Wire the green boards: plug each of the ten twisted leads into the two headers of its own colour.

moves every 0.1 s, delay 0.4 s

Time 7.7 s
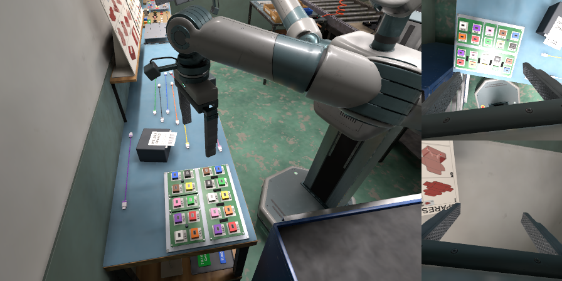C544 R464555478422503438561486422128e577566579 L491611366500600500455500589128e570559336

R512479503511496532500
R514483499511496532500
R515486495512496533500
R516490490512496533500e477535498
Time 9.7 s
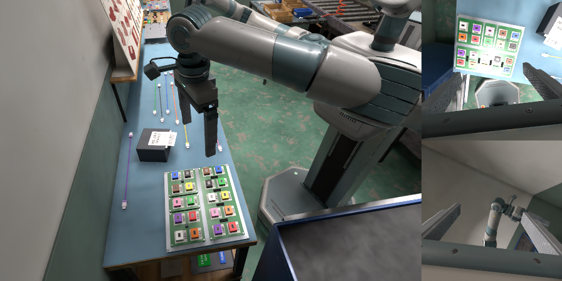C544 R485549457490480402466593485128e546601574 L491611366500600500455500589128e570559336

R500522485519496528500
R498521489519497526500e486483486
R495519491518497525500e489482488
R494518494518497524500e492478489
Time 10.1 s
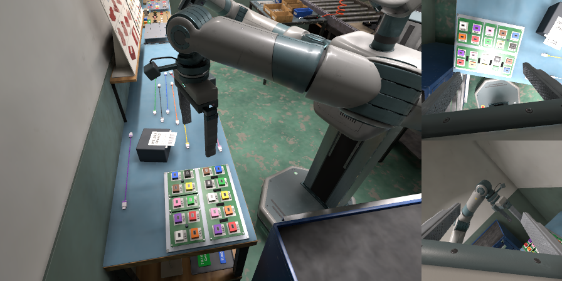C544 R487557448499502400434575502128e539596569 L491611366500600500455500589128e570559336

R493516497517497523500e492480489
R491514500517498522500e494480490
R490512503517498520500e495481491
R489510504516499519500e496481491
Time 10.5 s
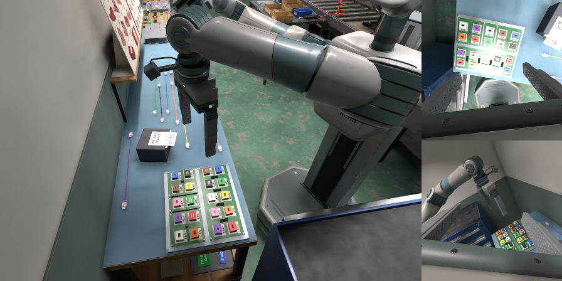C544 R486564444499524403414550513128e535590564 L491611366500600500455500589128e570559336

R489508506515499517500e497482492
R489507507515499516500e497483492
R489505508514499515500e498484493
R490503509513500513500e500483494
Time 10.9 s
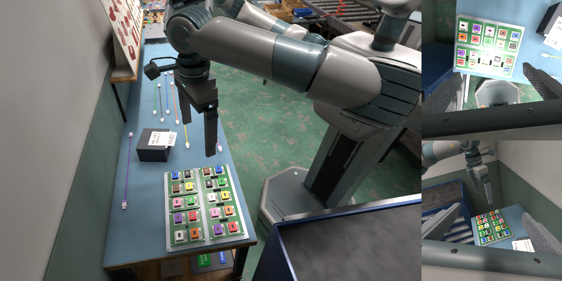C544 R482570445493542410404523518128e534584562 L491611366500600500455500589128e570558336

R490502509512500512500
R491500509511500510500
R492500509510500509500
R493499508508500508500e500490496
